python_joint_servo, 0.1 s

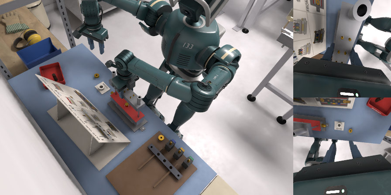R joints 115 53 -87 107 -69 107 -142, 404 -233 269, 1 0 -100, 34 -94 0, 44. L joints 112 14 -97 93 -69 88 -13, 420 -2 188, 0 0 -100, -100 -1 0, 46. Torso joints 368. Base. Camera 759 438 984, -41 -38 -83, -74 67 6
right.servo_j([2.014, 0.920, -1.523, 1.862, -1.196, 1.864, -2.483])
right.gripper.move(0.044)
left.servo_j([1.946, 0.246, -1.697, 1.623, -1.207, 1.529, -0.221])
left.gripper.move(0.046)
torso.move(0.368)
base.move(0.000, 0.000, 0.000)

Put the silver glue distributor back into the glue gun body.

right.servo_j([2.014, 0.921, -1.523, 1.863, -1.196, 1.864, -2.482])
left.servo_j([1.941, 0.247, -1.700, 1.628, -1.214, 1.523, -0.216])
left.gripper.move(0.035)
